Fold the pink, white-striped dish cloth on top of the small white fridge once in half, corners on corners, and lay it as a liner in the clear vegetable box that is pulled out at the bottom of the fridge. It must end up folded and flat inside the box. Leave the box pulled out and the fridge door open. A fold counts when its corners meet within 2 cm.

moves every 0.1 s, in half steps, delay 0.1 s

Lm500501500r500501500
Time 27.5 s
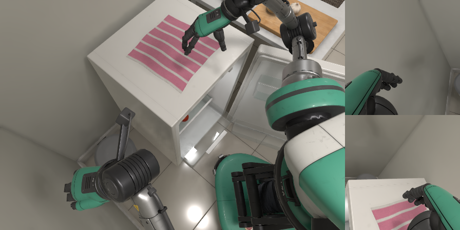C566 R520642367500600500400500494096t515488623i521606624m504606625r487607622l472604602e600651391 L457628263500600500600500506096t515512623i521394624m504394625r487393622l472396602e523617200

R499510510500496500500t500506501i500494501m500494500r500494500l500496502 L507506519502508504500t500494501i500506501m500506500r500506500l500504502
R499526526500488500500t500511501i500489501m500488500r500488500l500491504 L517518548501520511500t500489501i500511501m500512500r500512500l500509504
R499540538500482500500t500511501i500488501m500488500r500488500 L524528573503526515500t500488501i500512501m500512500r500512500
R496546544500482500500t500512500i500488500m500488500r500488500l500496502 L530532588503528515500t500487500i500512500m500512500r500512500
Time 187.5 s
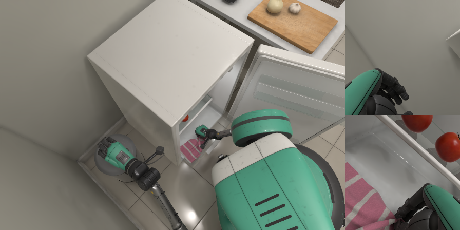C566 R528877372501600501426500568000t515538624i521552626m505552626r487547621l472549609e582754342 L431707308442570542557572459020t515471625i521436625m504436625r488435622l472432609e515730215

R493522499504490495500
R494516500503492497500
R497514500503494497500
R499510502504496498500t506542474i497474486
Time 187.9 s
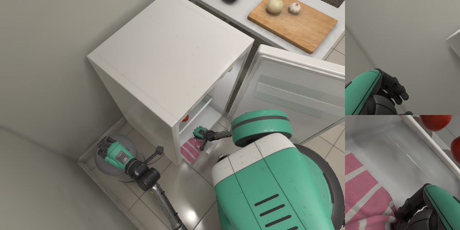C566 R526882372504600504421500562000t515538624i521552626m505552626r487547621l472549609e572756341 L431707308442570542557572459020t515471625i521436625m504436625r488435622l472432609e515730215

R497506503t504530485i498484492m500493495r500506501l499506501
R497502503t501504497i499504499m499509499r499518502l498515502
R497502503t500485500i500517500m500518499r499522502l500521501
R497502503t501480501i502519500m500515499r501514499l501515500
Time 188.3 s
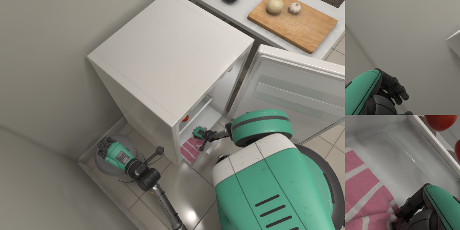C566 R526883372504600506420500560000t514539623i519555626m504555626r487554622l471556610e566756340 L431707308442570542557572459020t515471625i521436625m504436625r488435622l472432609e515730215

R496500502t501479501i502520499m500513500r501509498
R496500502t501484500i502515499m500505500r501505499l501506499
R496500502500496497500i501508499r500504500
R494500500500492494500t500493500i500501500
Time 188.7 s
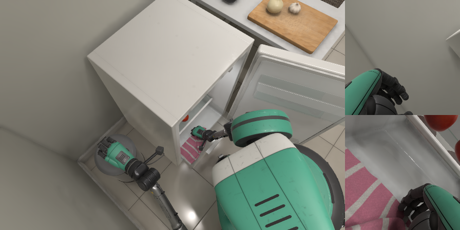C566 R525883373504600506420500560039t515520624i522575624m504572625r488571621l472572610e564756340 L431707308442570542557572459020t515471625i521436625m504436625r488435622l472432609e515730215

R493500502500492494500t500508500i499498501m500499500r500498500l500498500
R493498502500492494500t501525497i499492500m500495499
R494498500500492494500t503539489i499485498m500491497
R494500500500492494500t504537486i499482496m500490497r500498500l500498500
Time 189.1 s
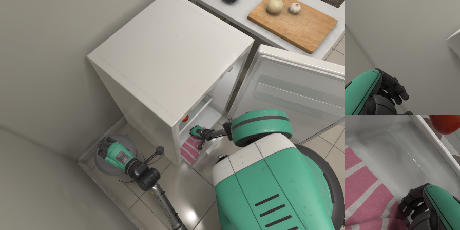C566 R523883374508599507417503556032t515525623i521573625m504571625r488571622l472573609e563756341 L431707308442570542557572459020t515471625i521436625m504436625r488435622l472432609e515730215

R493498502501492496500t502518493i500488497m500492498r500495500l500495500
R493496496501492496500t499499502i500497500m500496500r500494500l500494500
R493492484500500500500t499492505i500499501m500499502r500494500l501494500
R497480492502508504500t498490506i500500501r500496500l501496500e561508475
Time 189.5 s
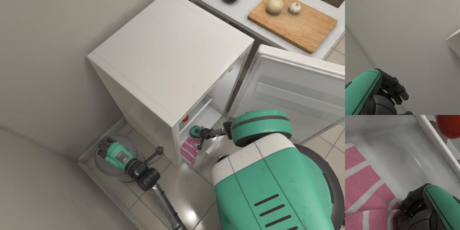C566 R522883374512599508414506550000t518551616i521564623m504561623r488566622l472568609e564756342 L431707308442570542557572459020t515471625i521436625m504436625r488435622l472432609e515730215

R503470508505512507500t499491504r500496500l500496500e567506471
R508466518506514508500t499494502m500499500r500496500l500496500
R517470520500518506500t499496501i500501500
R529474528496524505500t499486502i500505501m500507501r500508500l500508500
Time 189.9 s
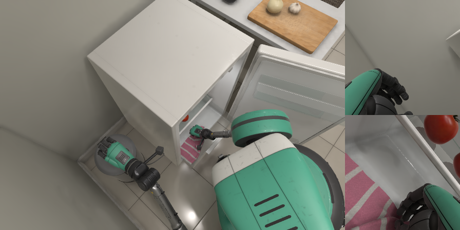C566 R522877375508599509418502558007t516540622i521563624m504561624r488560622l472562609e576756337 L431707308442570542557572459020t515471625i521436625m504436625r488435622l472432609e515730215

R538476535490526505500t499483502i500509501m500512501r500510500l500510500
R545478543486528504500r500511500l501509500
R543482542486526504500r500507500l500507500
R537486534489522504500
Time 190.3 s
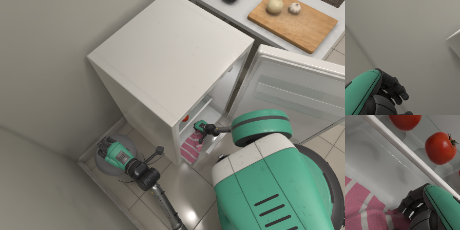C566 R530872382506600501431504572032t515524624i521571625m504571625r488569622l473571610e586753343 L431707308442570542557572459020t515471625i521436625m504436625r488435622l472432609e515730215

R521492518495514503500
hold
R500500500
hold
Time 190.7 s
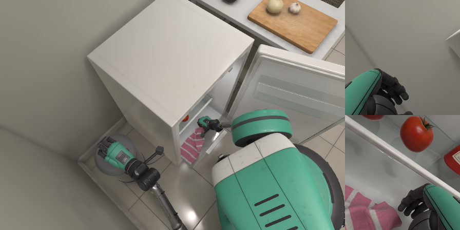C566 R535870386504600495439506579036t514522624i521573625m504572625r488573622l472575610e589751346 L431707308442570542557572459020t515471625i521436625m504436625r488435622l472432609e515730215

R497500497
R485504484498496499500
R469506468498494499500
R461508459498492499500
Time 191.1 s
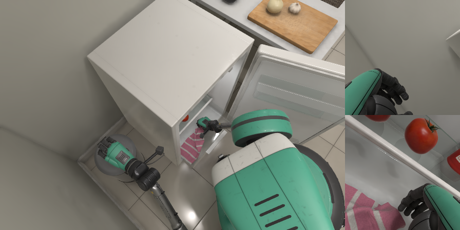C566 R533871384504600495437507578036t514522624i521573625m504572625r488573622l472575610e588751346 L431707308442570542557572459020t515471625i521436625m504436625r488435622l472432609e515730215

R458510454498492499500
R458512456498492499500
R461516459500494500500
R469522466500494500500
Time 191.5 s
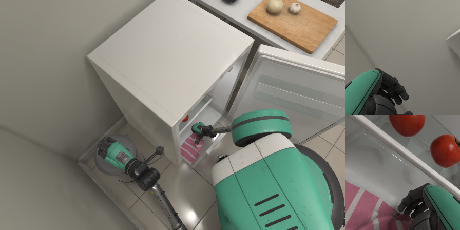C566 R524874374505600494433508574036t514522624i521573625m504572625r488573622l472575610e583753343 L431707308442570542557572459020t515471625i521436625m504436625r488435622l472432609e515730215

R474526472
R479526479500498500500
R484524481500498500500
R492520491e459506486
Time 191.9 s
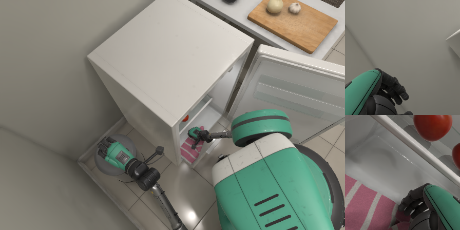C566 R518879369505600495431508572036t514522624i521573625m504572625r488573622l472575610e574757337 L431707308442570542557572459020t515471625i521436625m504436625r488435622l472432609e515730215

R497516495e466502497
R500512497e470500501
R501508498e476498500
R505504494
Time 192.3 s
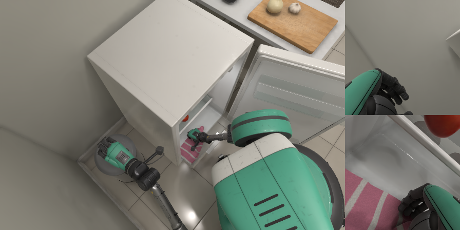C566 R518883367505600495431507572036t514522624i521572625m504572625r488573622l472575610e566758335 L431707308442570542557572459020t515471625i521436625m504436625r488435622l472432609e515730215

R507502485
R510502479498502499500i501500500
R512502476e521502494
R513502479498502499500
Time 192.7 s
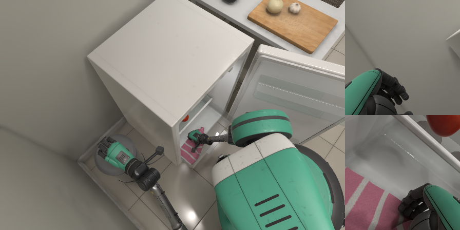C566 R519883365505600495432507573035t514522624i521572625m504572625r488573622l472575610e567758333 L431707308442570542557572459020t515471625i521436625m504436625r488435622l472432609e515730215

R509498484500502500500
R505486491500504500500
R500470503500506500500e551494514
R503466518500508500500
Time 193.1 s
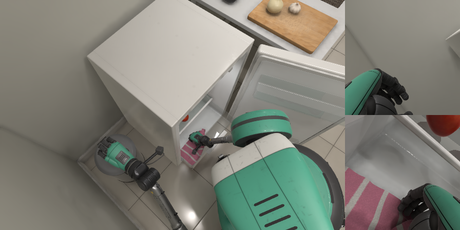C566 R520881362505600494434507575036t514522624i521572625m504572625r488573622l472575610e572758332 L431708308442570542557572459020t515471625i521436625m504436625r488435622l472432609e515730215

R511472530498512499500
R516476540498516499500
R516480546500516500500
R521486549502514501500
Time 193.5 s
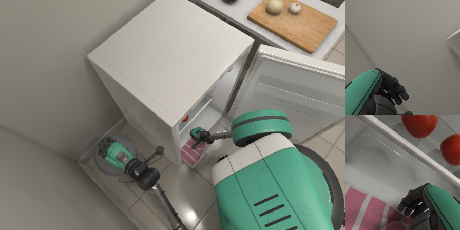C566 R522875369505600493441508580036t514522624i521572625m504572625r488573622l472575610e581756338 L431707308442570542557572459020t515471625i521436625m504436625r488435622l472432609e515730215

R525492548500510500500
R526498543500508500500
R523500538500506500500
R514500520500504500500
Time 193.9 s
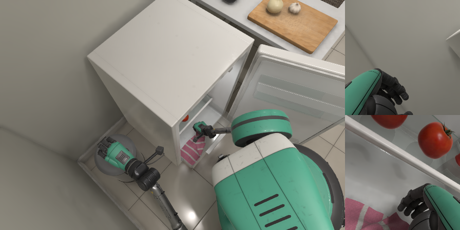C566 R528874379504600493447508585036t514522624i521572625m504572625r488573622l472575610e583754341 L431707308442570542557572459020t515471625i521436625m504436625r488435622l472432609e515730215

R506498508
hold
hold
R492510501504492495500t501502500i500498500m500497500r500497500l500498500
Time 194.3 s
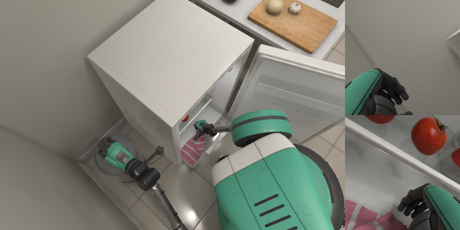C566 R529873381504600493448508585036t514522624i521572625m504572625r488573622l472575610e583754342 L431707308442570542557572459020t515471625i521436625m504436625r488435622l472432609e515730215

R485520503508486491500t501504500m500499500l500497500
R485524505509486489500t502516497i499492499m500496499r500494500l500494500
R488524505508488491500t500501500i499499500m500499500r500498500l500497500
R492522503t501510497i500494499m500496499r500495500l500495500
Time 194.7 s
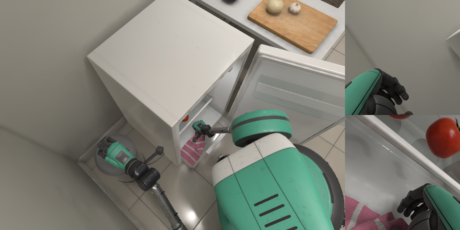C566 R526878382511599499442507581022t516531623i521567625m504569625r488569622l472571610e576755341 L431707308442570542557572459020t515471625i521436625m504436625r488435622l472432609e515730215

R497518500501498498500t499493502i500502501m500500501r500502500l500502500
R500516497t499494501
R503512497
R505508497503500500500m500501500
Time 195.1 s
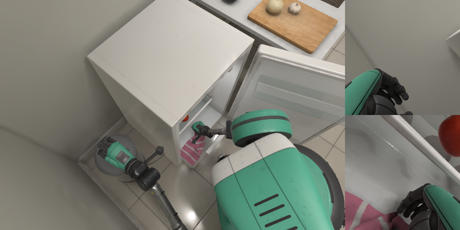C566 R526882382512599500440507580027t515526624i521568626m504569626r488570622l472572610e564756340 L431707308442570542557572459020t515471625i521436625m504436625r488435622l472432609e515730215

R507504495506500502500
R505502491508500507500
R508500491508500507500
R505500494t501499501
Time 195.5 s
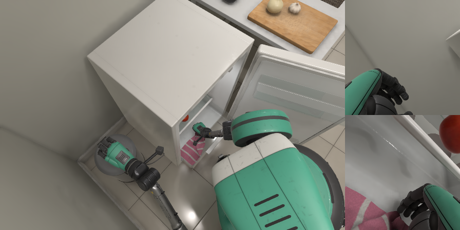C566 R527883381509599505440502580029t514525624i521569626m504569625r488570622l472572610e561756339 L431707308442570542557572459020t515471625i521436625m504436625r488435622l472432609e515730215

Rt501498501
hold
hold
R501500498t501504501i500494500m500495500r500495500l500495500
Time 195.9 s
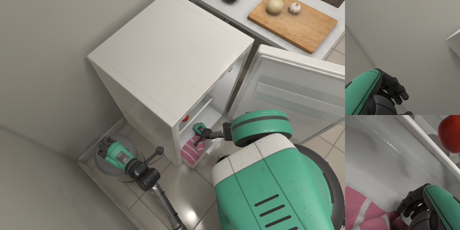C566 R527883380508599506440500580029t514526624i521569626m504569625r488570622l472572610e561756338 L431707308442570542557572459020t515471625i521436625m504436625r488435622l472432609e515730215

Rt501504500
Rt501505500i500493500m500495500r500495500l500495500
Rt501506500i500493500m500495500r500495500l500494500
Ri500493500m500495500r500495500l500494500
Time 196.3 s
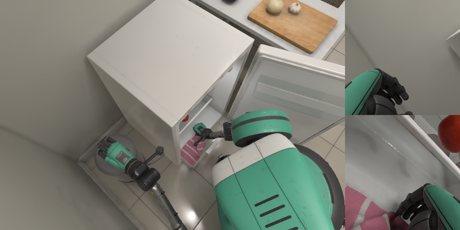C566 R527883380508599506440501580020t514528625i521562626m504564626r488565622l472566610e562756338 L431707308442570542557572459020t515471625i521436625m504436625r488435622l472432609e515730215

Rt501506500i500493500m500494500r500495500l501494500
Rt502507500i500493500m500494500r500494500l501493500
Rt502507500i500492499m500494500r500495500l500494499
Rt502502500i500491498m500494500r500494500l500494499
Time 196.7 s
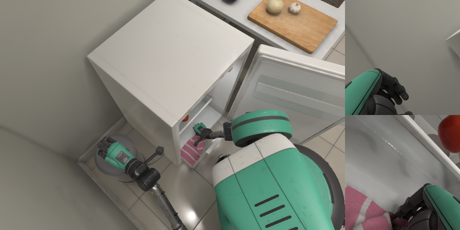C566 R527883380508599506440501580008t513533625i521555627m504557626r488558622l473558610e562756339 L431707307442570542557572459020t515471625i521436625m504436625r488435622l472432609e515730215

Rt502501499m500494500r500494500l500494500
Rm500494500r500494500
Rt502505499i500499499m500498499r500494500l500496500
Rt504522493i499490496m500496497
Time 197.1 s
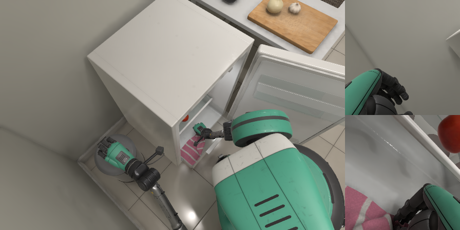C566 R527883380508599506440500580003t513532625i521549625m504550626r487550622l472551610e562756339 L431707308442570542557572459020t515471625i521436625m504436625r488435622l472432609e515730215

Rt506537483i498482491m501492494
Rt508545474i497475487m501489493
hold
hold
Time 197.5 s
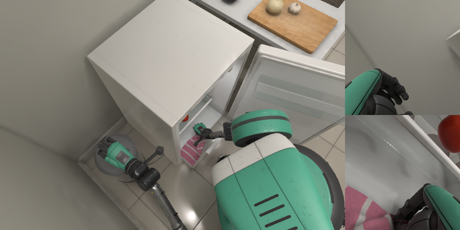C566 R527883380508600506440500580000t514539623i521550626m504550625r487547622l472549609e562757338 L431707308442570542557572459020t515471625i521436625m504436625r488435622l472432609e515730215

Ri497474486m501488494
Rt508541475
R500498497m500487493
hold
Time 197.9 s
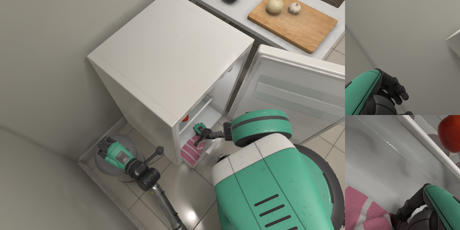C566 R527883380508599506440500580000t515540624i522550626m508551625r487547622l472549609e562757338 L431707308442570542557572459020t515471625i521436625m504436625r488435622l472432609e515730215

hold
hold
hold
Rt507541475i496473485
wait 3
R501496496
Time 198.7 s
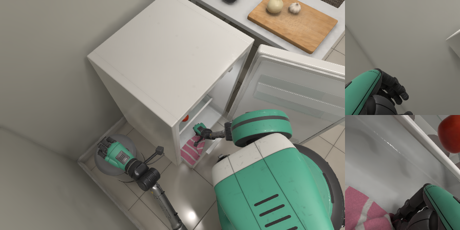C566 R527883380508600506440500580000t514540623i522550626m504550625r487547622l472549609e563757338 L431707308442570542557572459020t515471625i521436625m504436625r488435622l472432609e515730215

R501488496498500499500
R504478501496502499500
R508468507493506499500
R512466508492508501500
